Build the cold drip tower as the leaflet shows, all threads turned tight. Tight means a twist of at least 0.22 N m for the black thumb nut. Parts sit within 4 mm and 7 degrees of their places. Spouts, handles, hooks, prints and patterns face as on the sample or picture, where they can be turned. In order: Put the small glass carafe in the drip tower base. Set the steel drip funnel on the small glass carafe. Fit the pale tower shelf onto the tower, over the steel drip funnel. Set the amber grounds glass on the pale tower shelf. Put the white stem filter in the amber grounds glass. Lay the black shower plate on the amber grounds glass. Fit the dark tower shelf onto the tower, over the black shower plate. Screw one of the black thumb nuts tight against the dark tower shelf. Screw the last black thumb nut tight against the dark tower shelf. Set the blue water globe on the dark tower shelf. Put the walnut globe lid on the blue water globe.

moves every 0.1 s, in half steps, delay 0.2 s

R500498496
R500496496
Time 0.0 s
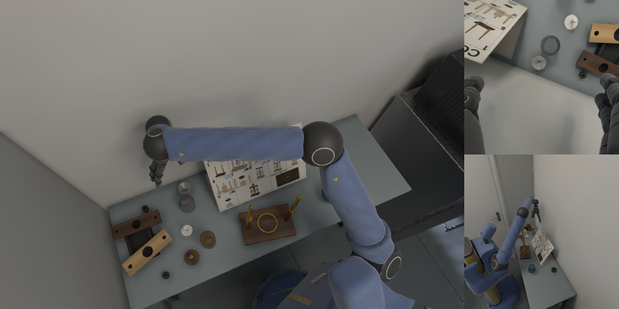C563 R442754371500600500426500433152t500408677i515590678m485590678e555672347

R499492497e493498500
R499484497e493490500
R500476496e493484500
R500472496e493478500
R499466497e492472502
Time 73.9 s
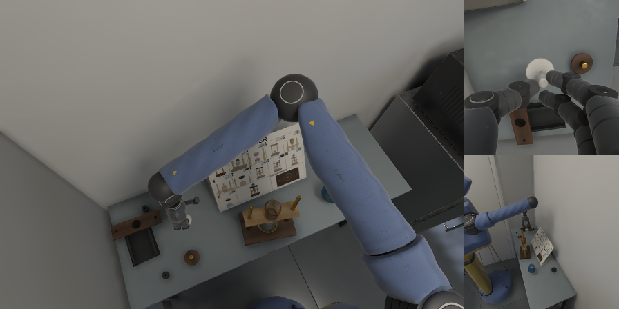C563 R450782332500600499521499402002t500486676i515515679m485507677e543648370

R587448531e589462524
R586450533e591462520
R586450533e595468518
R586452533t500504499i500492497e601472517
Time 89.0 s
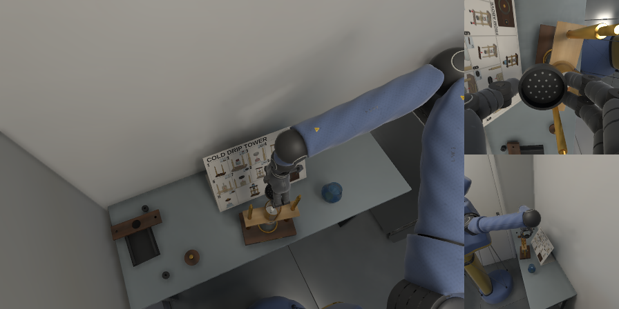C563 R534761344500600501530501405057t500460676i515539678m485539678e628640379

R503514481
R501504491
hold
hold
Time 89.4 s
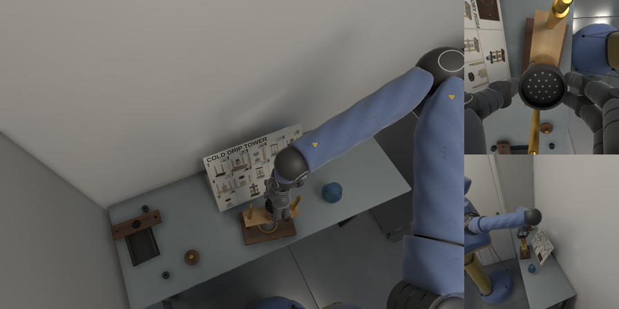C563 R534764337500600501530501405057t500460676i515539678m485539678e625642380

R499498497
R499502497
R498506496501500498500
R498506496
R499506497
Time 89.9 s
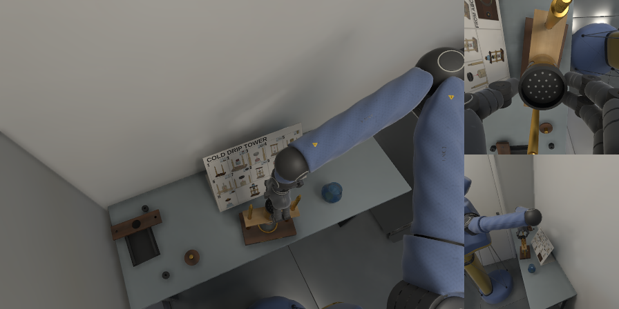C563 R534765337500600500530500405057t500460676i515539678m485539678e624642380

R499506497
R500506496
R500506496
R499506497
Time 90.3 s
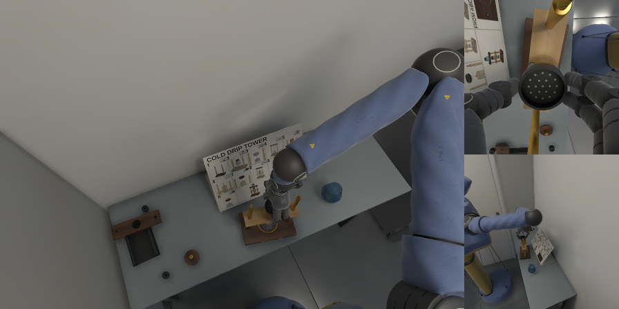C563 R534767337500600501530500405057t500460676i515539678m485539678e623643381

R498506496
R498506496
hold
R499498497
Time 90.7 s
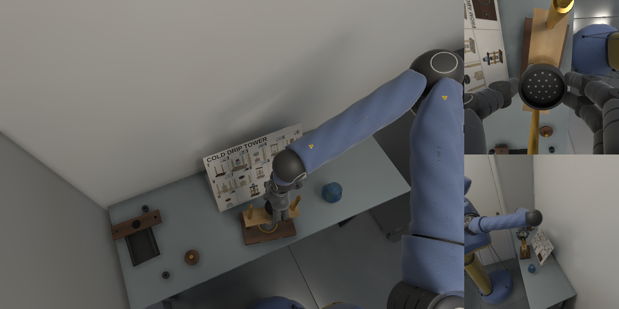C563 R534769337500600500530500405057t500460676i515539678m485539678e623645381

hold
R499498497
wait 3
Rt500509499i500493499m500493499
Rt500503500i500498500m500497500
Rt500499500i500501500m500501500
Rt500498500i500502500m500502500
Rt500497500i500503500m500504500
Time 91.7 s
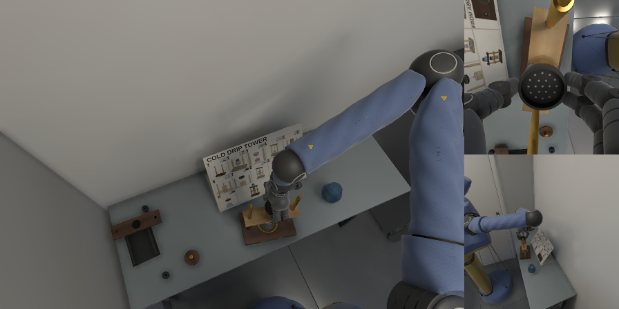C563 R534769337500600500530500405060t500458677i515541678m485540678e623645381

Rt500496500i500504500m500504500
Rt500490500i500510500m500510500
hold
Ri500506500
hold
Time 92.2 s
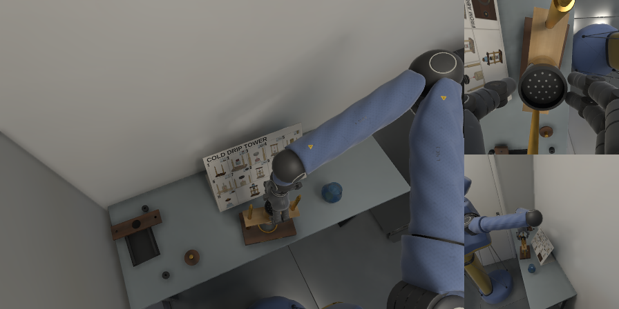C563 R534769337500600500530500405077t500449677i515549678m485549678e623645381

hold
hold
R498476496t500502500i500499500m500498500
R493458496t500506500i500495500m500495500
R482456491t500502500i500499500m500499500
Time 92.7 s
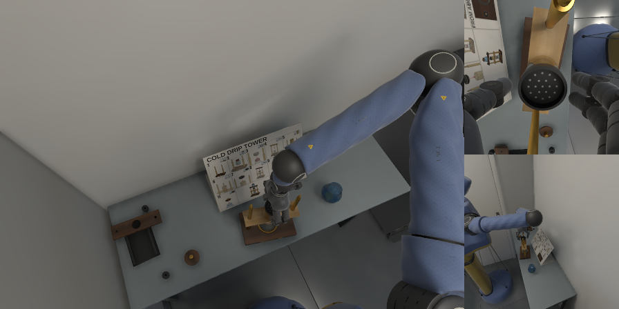C563 R534767337500600500530500405080t500448677i515550678m485551678e623644381

R466470486t500506500i500494500m500495500
R439486480t500499500i500501500m500501500e438486504
R418502476498498499500i500501500e413492506
R406514473m500502500e397504506
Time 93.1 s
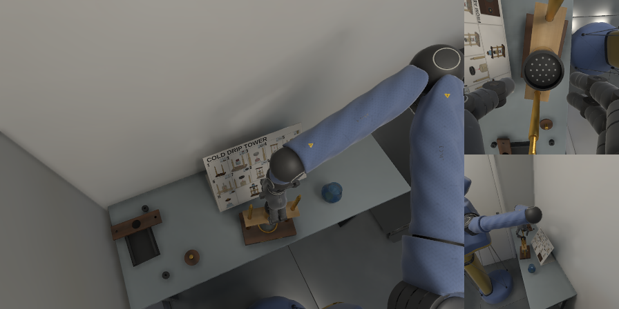C563 R527761335500600501530501405072t500453677i515546678m485547678e615639380

R400522474500498500500e392514505
R399528476e395520502
R400530482501498503500e402522497
R402534487501498503500
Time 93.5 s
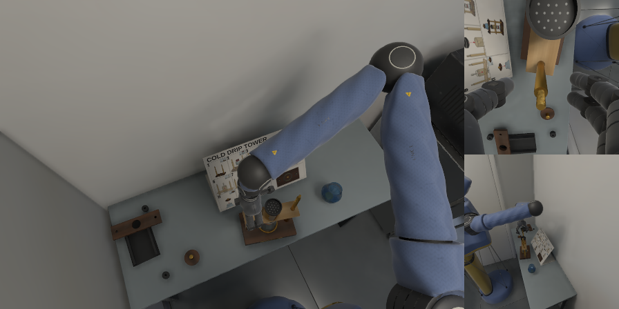C563 R505766330501600500531499405075t500450677i515548678m485548678e590640381

R400536493501498503500
R402540497502498501500
R400542500502498501500e413534487
R401542503501498503500e420534485
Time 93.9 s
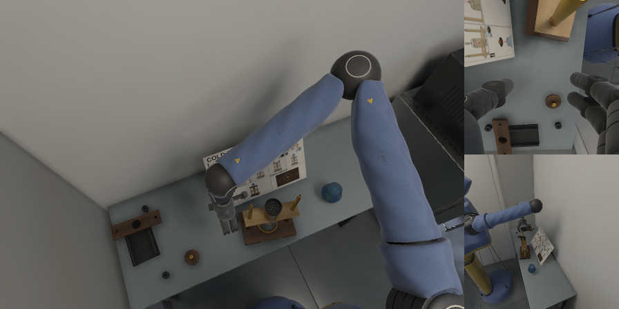C563 R484774329501600500533499406076t500450677i515548678m485548678e568646379

R404544505501498503500e425536483
R406546506501498503500
R405546508
R404544510503498502500
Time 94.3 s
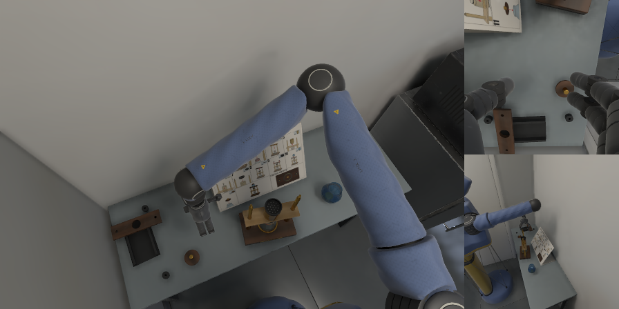C563 R463784330501600499534499406076t500450677i515548678m485548678e549653374

R404544510503496502500
R405544508
R405546508501498503500e425538462
R405546508501498503500e424538456
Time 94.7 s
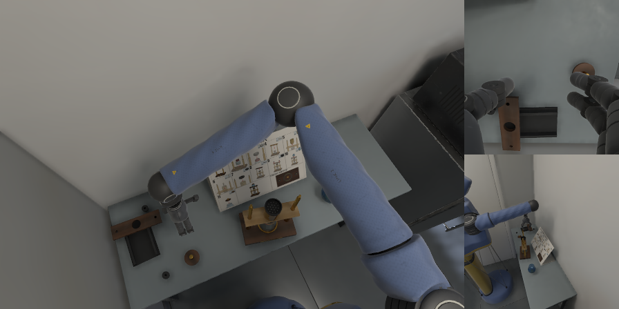C563 R442794333502600500536499407076t500450677i515548678m485548678e532662368

R406544506e426546456
R402544504e422550448
R402542504503498502500
R405544501
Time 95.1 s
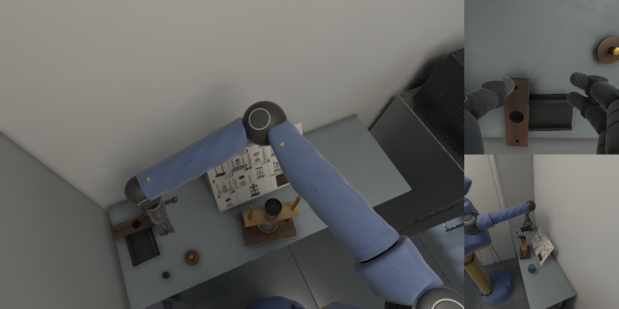C563 R421804334501600499537498407076t500450677i515548678m485548678e515670357

R404542498
R404540498
R409538497
R428532497
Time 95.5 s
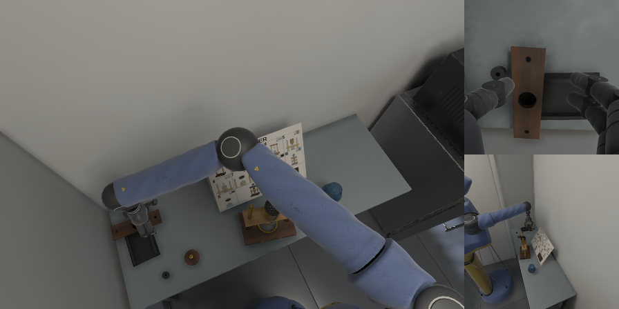C563 R402813334502600499538499407076t500450677i515548678m485548678e502678346

R452524498
R477512499
hold
R503498502
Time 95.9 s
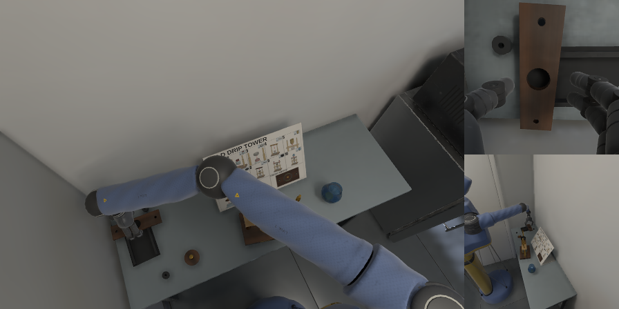C563 R388820334501600500537499407076t500450677i515548678m485548678e488689329

hold
R503500499
R502512501
R503526502
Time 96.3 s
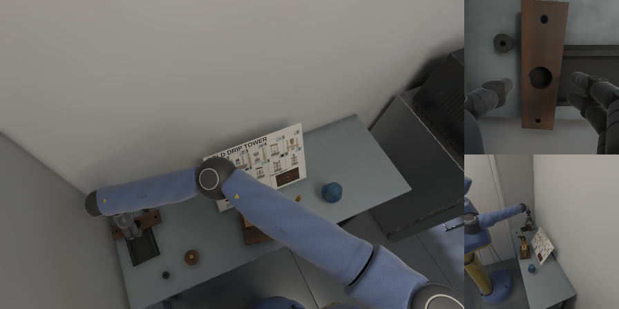C563 R388820334501600500537500407076t500450677i515548678m485548678e488689329

R504534500
R503532499
R503526499501500503500e500538496
R504520498e501538498
